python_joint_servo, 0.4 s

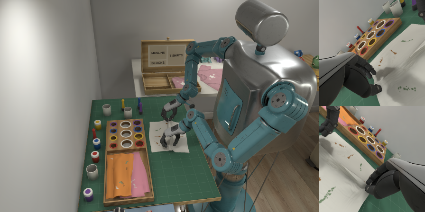R joints 45 65 -95 128 -5 -65 97, 338 -258 802, 3 0 -100, 100 -5 3, 1, tips 15 41 123, 21 56 124, 4 57 124. L joints 36 5 -80 96 -6 -87 75, 367 -63 796, 1 0 -100, -99 10 -1, 29, tips 15 -25 125, 21 -69 125, 4 -69 125. Torso joints 344. Base. Camera 598 814 1696, -15 -80 -59, -99 15 4
right.servo_j([0.780, 1.142, -1.660, 2.242, -0.080, -1.135, 1.689])
right.gripper.move(0.001)
right.move_thumb(0.015, 0.041, 0.123)
right.move_index(0.021, 0.056, 0.124)
right.move_middle(0.004, 0.057, 0.124)
left.servo_j([0.623, 0.083, -1.397, 1.683, -0.100, -1.520, 1.313])
left.gripper.move(0.029)
left.move_thumb(0.015, -0.025, 0.125)
left.move_index(0.021, -0.069, 0.125)
left.move_middle(0.004, -0.069, 0.125)
torso.move(0.344)
base.move(0.000, 0.000, 0.000)

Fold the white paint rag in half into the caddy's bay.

right.gripper.move(0.000)
right.move_thumb(0.016, 0.044, 0.122)
right.move_index(0.020, 0.052, 0.123)
right.move_middle(0.004, 0.056, 0.124)
left.servo_j([0.615, 0.078, -1.403, 1.644, -0.109, -1.483, 1.320])
left.gripper.move(0.031)
left.move_thumb(0.015, -0.024, 0.125)
left.move_index(0.021, -0.069, 0.126)
left.move_middle(0.004, -0.070, 0.125)
